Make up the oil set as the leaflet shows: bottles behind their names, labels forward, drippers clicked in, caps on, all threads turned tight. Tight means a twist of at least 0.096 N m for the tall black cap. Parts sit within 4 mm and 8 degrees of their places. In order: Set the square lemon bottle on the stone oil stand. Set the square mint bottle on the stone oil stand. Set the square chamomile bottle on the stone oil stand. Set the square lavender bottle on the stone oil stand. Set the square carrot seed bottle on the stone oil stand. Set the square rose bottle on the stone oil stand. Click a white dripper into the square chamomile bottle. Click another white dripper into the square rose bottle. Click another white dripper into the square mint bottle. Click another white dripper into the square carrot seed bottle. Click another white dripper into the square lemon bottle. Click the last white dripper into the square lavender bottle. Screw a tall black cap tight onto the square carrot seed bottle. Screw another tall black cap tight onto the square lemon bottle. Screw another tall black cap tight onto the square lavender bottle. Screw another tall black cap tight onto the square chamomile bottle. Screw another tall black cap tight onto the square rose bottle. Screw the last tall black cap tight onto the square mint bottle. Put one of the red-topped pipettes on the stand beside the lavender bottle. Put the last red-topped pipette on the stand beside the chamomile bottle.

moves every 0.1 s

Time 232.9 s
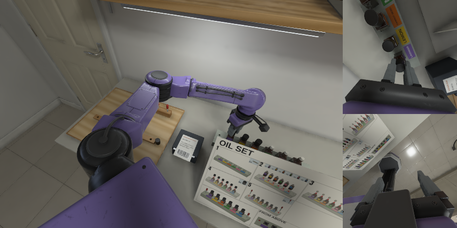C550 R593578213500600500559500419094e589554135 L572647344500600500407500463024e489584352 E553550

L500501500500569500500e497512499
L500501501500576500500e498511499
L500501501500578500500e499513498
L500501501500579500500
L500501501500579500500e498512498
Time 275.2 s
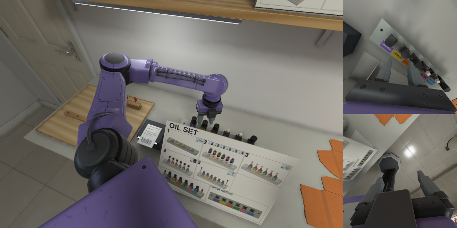C550 R592578213500600500559500419094e589554135 L537638353501600500598499520042e456569355 E553550

L450500516500433501500
L450501516500433501500
L450501516500432501500
L450501515500432500500
L450501514500432500500
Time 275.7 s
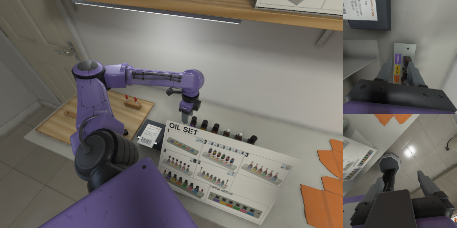C550 R592578213500600500559500419094e589554136 L517638359501600501543499590042e436573349 E553550

L450500512499433500500
L450500511499433501500e458516473
L449501510499433501500e461514470
L448501509499433501500
L447501509500433501500
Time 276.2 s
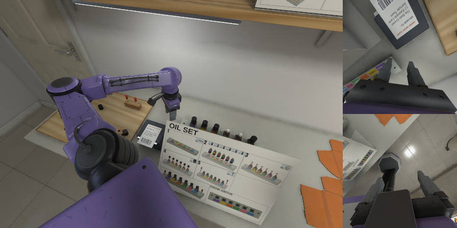C550 R592578213500600500559500419094e589554135 L497639364501600500454500589042e419580338 E553550

L446500507500433501500
L445500505500433501500
L444500502500433501500
L443500499500433500500
L442500497500434500500
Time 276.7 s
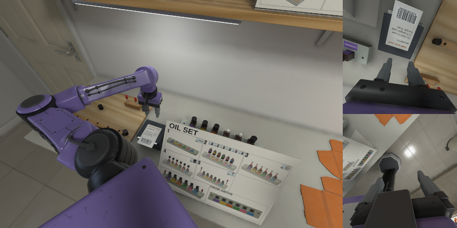C550 R592578213500600500559500419094e589554135 L475639365501600501401501516042e405584322 E553550

L440501494500434500500
L438504490499434500500e478494446
L437509487499434501500e481496444
L437517484499435500500e484497440
L441526482499439501500
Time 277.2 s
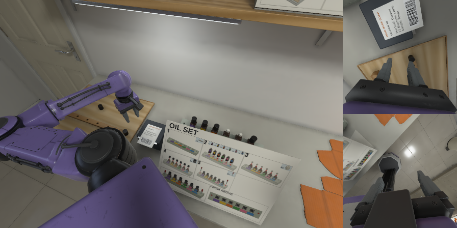C550 R592578213500600500559500419094e589554136 L450642361501600500427501431042e396582300 E553550

L453536483500449501500e493490459
L467541487500461501500e496484477
L482538493500477500500e498481494
L491530497500489500500e500483505
L497518500e500488507
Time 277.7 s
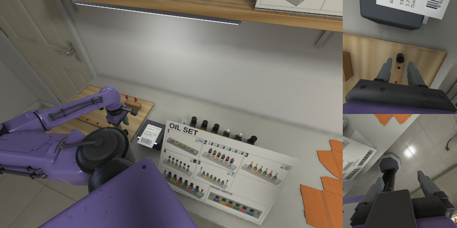C550 R592578213500600500559500419094e589554135 L439656357500600500463500407042e394577291 E553550

hold
L500502500
hold
hold
L500501500
L501506499
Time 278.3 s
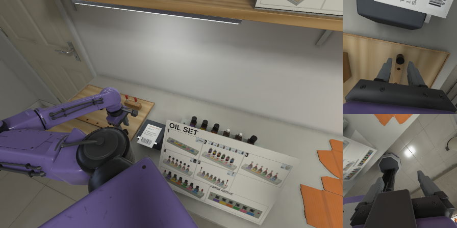C550 R592578213500600500559500419094e589554136 L439657357500600500463500407042e394575292 E553550

L501512498e501497506
L501518498e501491510
L501521499e502487515
L500520500e502489514
L500516500e502490512
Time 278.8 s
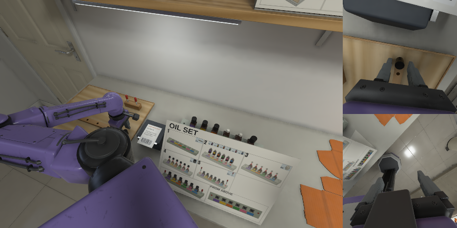C550 R592578213500600500559500419094e589554135 L440664357500600500463500407042e395573296 E553550

hold
L500504500
hold
hold
hold
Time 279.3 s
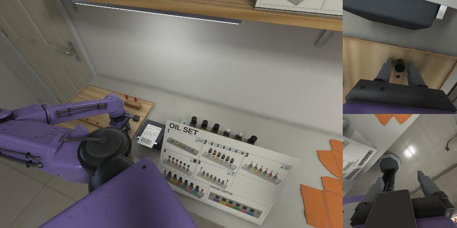C550 R592578213500600500559500419094e589554136 L440666357500600500463500407042e395571298 E553550

L500500500500500500472
hold
hold
hold
L500498500
L500489500
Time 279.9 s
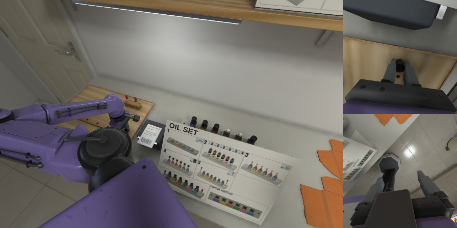C550 R592578213500600500559500419094e589554135 L440666357500600500463500407024e395571298 E553550

L501477500500502500500
L506458502500510500500
L513443505500521500500e500487492
L527435511500533501500e501490504
L540435517500543501500
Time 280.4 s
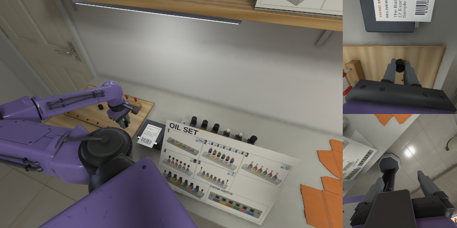C550 R592578213500600500559500419094e589554136 L445647359500600501443501418024e395567295 E553550

L556446523500551501500
L568459526499556500500
L578475527499559500500
L584486525499561500500
L587493520500560500500
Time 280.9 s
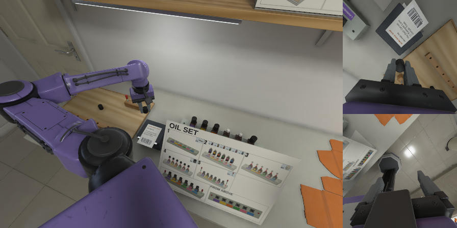C550 R592578213500600500559500419094e589554135 L472634368499600500402499483024e403568318 E553550

L588497515500559499500
L589499509501555499500
L590499505501550499500
L591499499501540499500
L591499494501530499500
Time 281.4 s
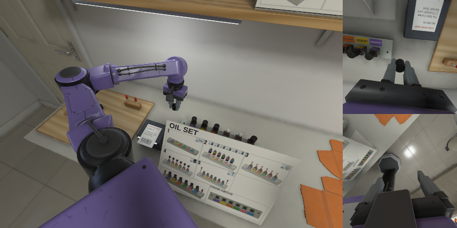C550 R592578213500600500559500419094e589554135 L508633371499600500413500550024e426575344 E553550

L591500487501518499500
L591500482
L589500476
L587500470
L585500465e580505507
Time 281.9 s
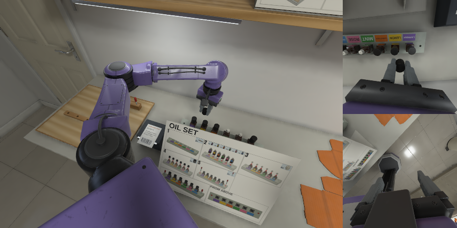C550 R592578213500600500559500419094e589554135 L543633363499600500420500560024e457578355 E553550

L583501461
L580502457
L575505454e574503488
L565509457e566506484
L553514462
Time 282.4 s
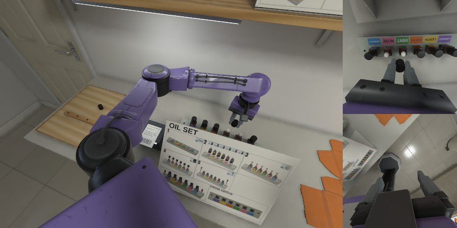C550 R592578213500600500559500419094e589554136 L573635346499600500420499560024e487579353 E553550

L535517475
L519519486
L506515495
L501509499
hold
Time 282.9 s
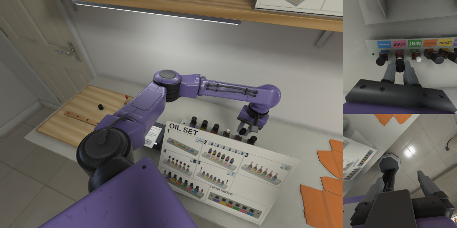C550 R592578213500600500559500419094e589554135 L580641340500600500420500560024e496582349 E553550

hold
hold
hold
Le502491500
Re499499499 Le503479500
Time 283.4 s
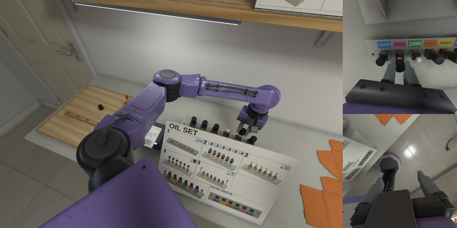C550 R592579213500600500559500419094e589555135 L580642340500600501420500559024e496582349 E553550

Le505468499
Le506464497
Le506461496
Le509453493
L500499502500500500500e511447489
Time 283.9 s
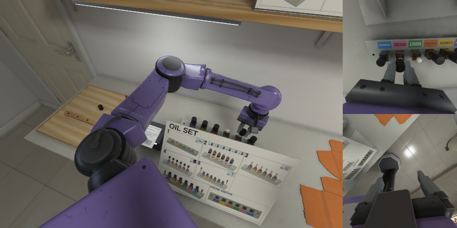C550 R592578213500600500559500419094e589554135 L580642340500600501420500560024e498570348 E553550

Le510457487
hold
Le505482493
hold
hold
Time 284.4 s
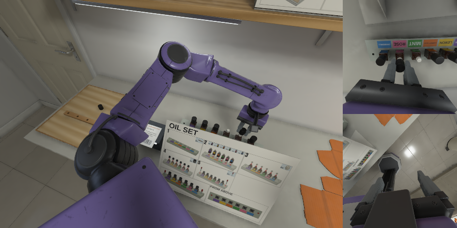C550 R592578213500600500559500419094e589554135 L580641341500600500420500560024e501558345 E553550

hold
hold
L500504499500496500500
L500509499500490500500
L500512500500476500500
L501512501500463500500
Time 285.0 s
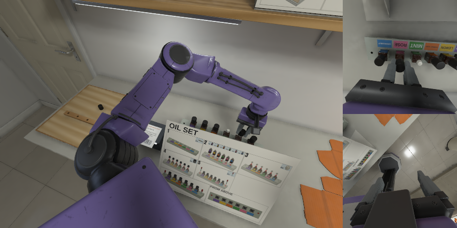C550 R592578213500600500559500419094e589554135 L580644340500600500412500547024e502558344 E553550

L500509501500452500500e506493494
L499505500500445499500e505490494
L498503499500443499500e505488493
L499503498500442500500
L501503499500444500500e509488490
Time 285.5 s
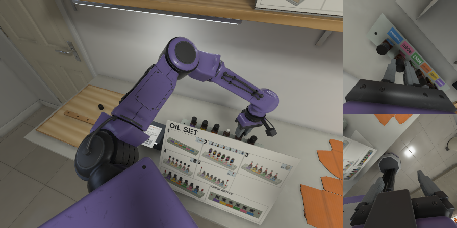C550 R592578213500600500559500419094e589554136 L580646340500600500404500474024e505553342 E553550

L503502500500447500500
L501501501500455500500
L499501500500465500500
L499502501500478500500
L499505500
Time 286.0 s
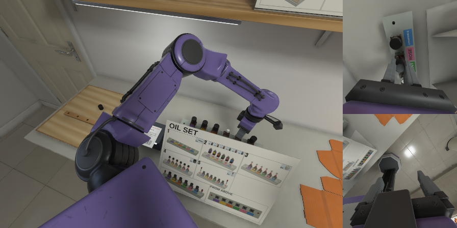C550 R592578213500600500559500419094e589554136 L580647340500600500430500428024e507550338 E553550

hold
hold
hold
L500501500500524500500e495509507
L500502500500547500500
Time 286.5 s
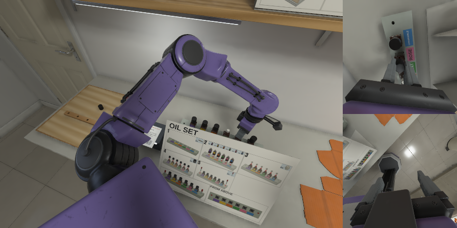C550 R592578213500600500559500419094e589554136 L580647340500600500424500435024e508550338 E553550

L500502501500566500500e488519515
L500502501500574500500
L500502501500576500500e489521514
L500502501500577500500
L500502501500577500500
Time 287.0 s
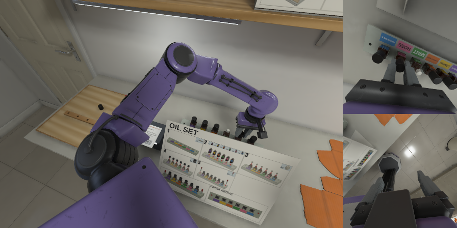C550 R592578213500600500559500419094e589554136 L580647340500600500404500529024e504557343 E553550

L500502501500577500500e493519509
L500502501500577500500
L500502500500577500500e493520508
L500502501500577500500
L500502500500577500500e494518506
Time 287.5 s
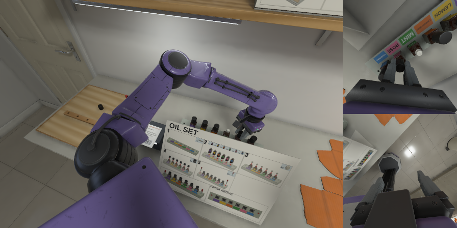C550 R592578213500600500559500419094e589554135 L580648340500600500479500598024e501564346 E553550

L500502500500577500500
L501502500500577500500e494520505
L501502500500577500500
L500502500500577500500
L500502501500577500500e496516503
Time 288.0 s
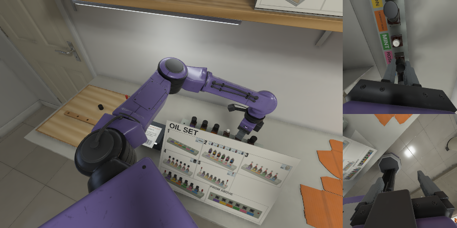C550 R592578213500600500559500419094e589554135 L580648340500600500575500567024e500571348 E553550

L500502501500577500500
L500502501500577500500e496516503
L500502501500577500500
L500502501500577500500e497515501
L500501501500577500500
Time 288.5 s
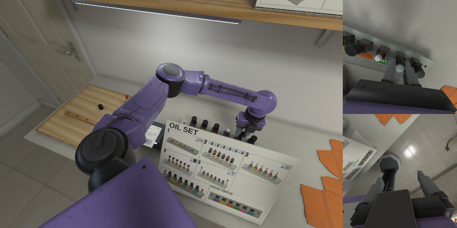C550 R592578213500600500559500419094e589554136 L580648340500600500595500468024e498576349 E553550

L500502501500577500500e496515501
L500502501500577500500
L500502500500577500500e497516500
L500501501500577500500
L500501501500577500500e499516499
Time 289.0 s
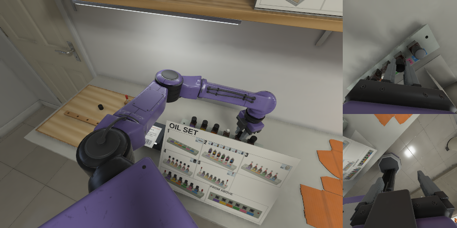C550 R592578213500600500559500419094e589554135 L580648340500600500518500402024e497582349 E553550

L500501501500573500500
L500501501500553500500
L500501501500526500510
L500501501500487500500
L500500500500455500500e500493501
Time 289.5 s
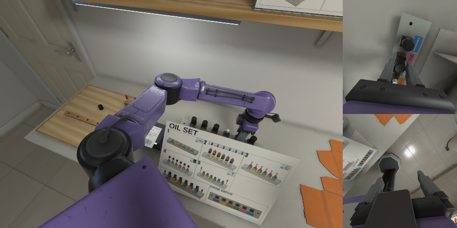C550 R592578213500600500559500419094e589554135 L580649341500600500474500403034e497584349 E553550

L500499500500433500500
L500498499500424500500e500489501
L500499500500421500500
L500499499500420500500e501489500
L500500500500419500500
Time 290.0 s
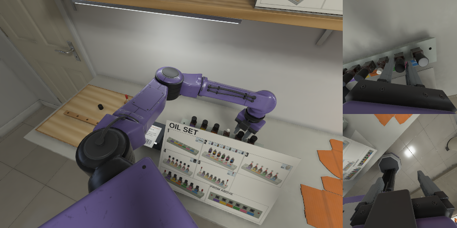C550 R592578213500600500559500419094e589554136 L580648340500600500571500429034e497579349 E553550

L500500500500419500500e504488499
L500500500500419500500
L500500500500419500500e502488499
L500499501500419500500
L500500500500420500500
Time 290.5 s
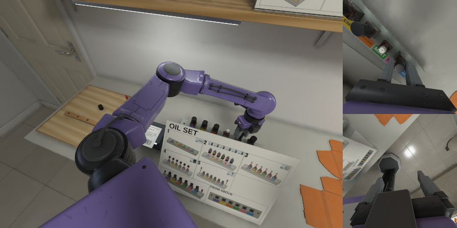C550 R592579213500600500559500419094e589554135 L580648340500600500594500533034e498575349 E553550

L500499500500420500500e505484497
L500500500500420500500
L500499500500419500500e503487497
L499499500500419500500
L499500500499419500500
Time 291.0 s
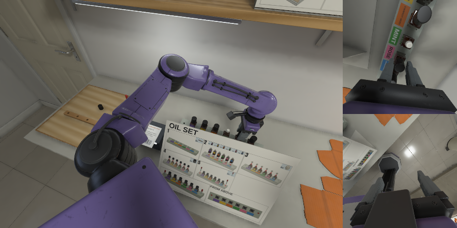C550 R592578213500600500559500419094e589554135 L580648340500600501512499599034e500568348 E553550

L500500500500420500500e504484495
L500500500500420500500
L500500500500424500500
L500499500500444500500e504488495
L500499501500472500486
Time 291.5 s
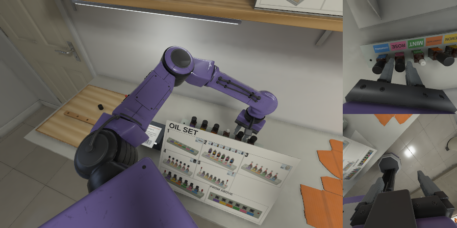C550 R592578213500600500559500419094e589554135 L580648340500600500423499564034e502561345 E553550

L500500501500512500500
L500500500500546500500e495511505
L500500500500568500500
L500500500500577500500e493518507
L500500500500579500500
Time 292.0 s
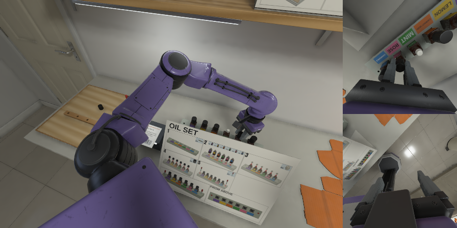C550 R592578213500600500559500419094e589554135 L580648340500600500480500598024e501565346 E553550

L500500501500580500500e493520506
L500500501500580500500
L500500501500581500500
L500501501500581500500e496516503
L500501501500581500500
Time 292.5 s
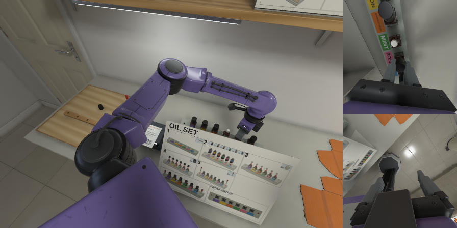C550 R592578213500600500559500419094e589554136 L580648340500600500580500561024e499571348 E553550

L500501501501580500500e496515503
L500500501501580499500
Re500500500 L500500501501580499500e496516502
L500500501500581500500
L500500501500581500500e496515501
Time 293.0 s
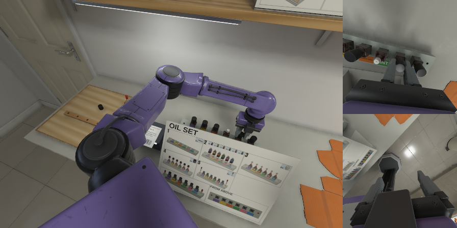C550 R592578213500600500559500419094e589554135 L580648340500600500589500455024e498577349 E553550

L500501501500581500500
L500501500501580499500e498516500
L500500500501581499500
L500501501501581500500e498514499
L500501500500577500500
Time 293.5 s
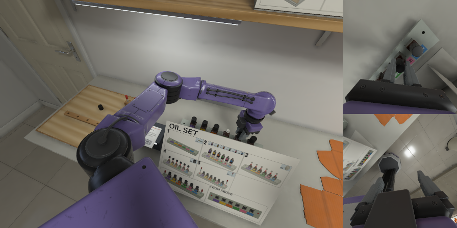C550 R592578213500600500559500419094e589554135 L580649340500600500500500400025e497583349 E553550

L499501500500557501500
hold
hold
hold
L500501501500502500500
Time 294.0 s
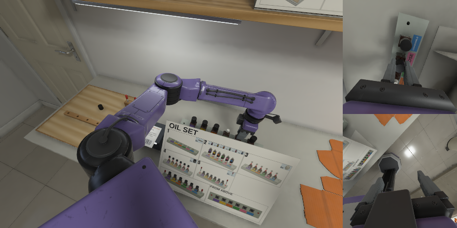C550 R592578213500600500559500419094e589554136 L580648340500600500463500407024e497585349 E553550

hold
hold
hold
L499501501500500500512
hold
hold
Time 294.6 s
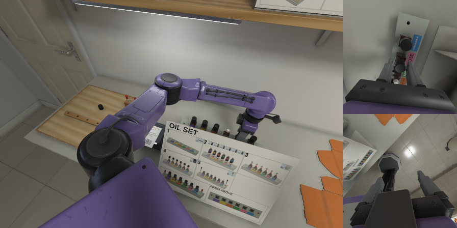C550 R592578213500600500559500419094e589554135 L580648341500600500462500408036e497585349 E553550

L500500500
L500494499
L500483499
L491476502500492500500e491490505
L475474508500479500500e476488511
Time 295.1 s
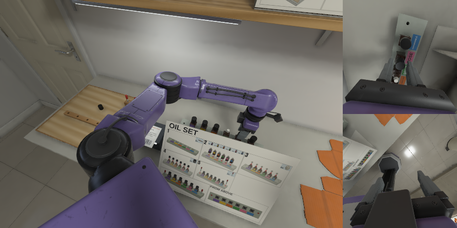C550 R592578213500600500559500419094e589554135 L579645340500600500463500407036e496583349 E553550

L458479514500463500500
L444486519500449500500
L438491520500439500506
L437495520499434500500e438486511
L440497519499432500500e441491506
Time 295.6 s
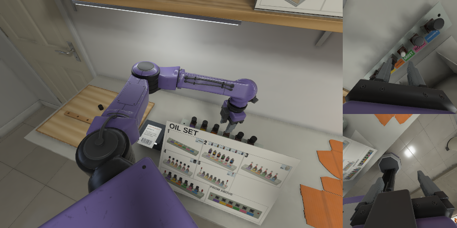C550 R592578213500600500559500419094e589554135 L560639347501600501528500404042e476577355 E553550

L442499518499431501500e443494502
L445500517499430501500e446496498
L446501517499430501500
L447500517500430501500
L448500516500430501500
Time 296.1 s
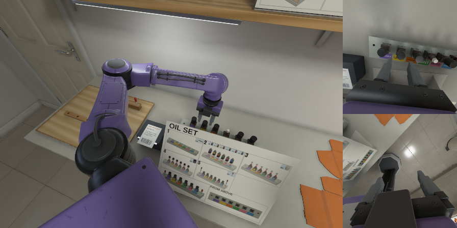C550 R592578213500600500559500419094e589554135 L538639355501600500595499468042e454575355 E553550

L449500516500430501500
L449500516499430500500
L449500516499431500500
L448501516499431500500
L447501517500431501500
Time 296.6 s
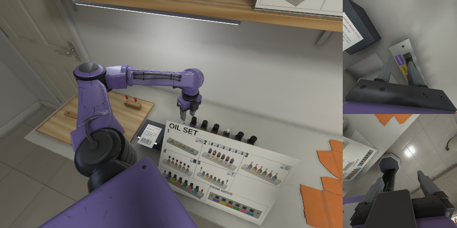C550 R592578213500600500559500419094e589554135 L517638361501600500581499559042e434575349 E553550

L446501517500430501500
L444500518500431501500
L442500518499431500500
L439500520499431500500e461504466
L434500521500432500500e462501462
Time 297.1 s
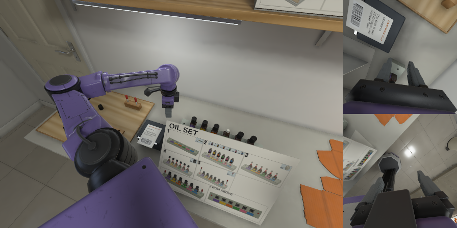C550 R592578213500600500559500419094e589554135 L495639369501600500498500600042e417578337 E553550

L428500523500439501500
L421500525500452501500
L416500527500468501500
L413500528
L411500528
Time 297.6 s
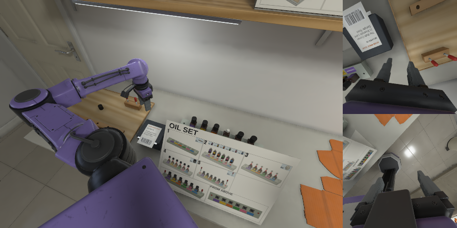C550 R592578213500600500559500419094e589554135 L464638379500600500439500579042e404579321 E553550

L411500528
L411500528
L411500528e495510487
L411501529e498510493
L411503529e502512502
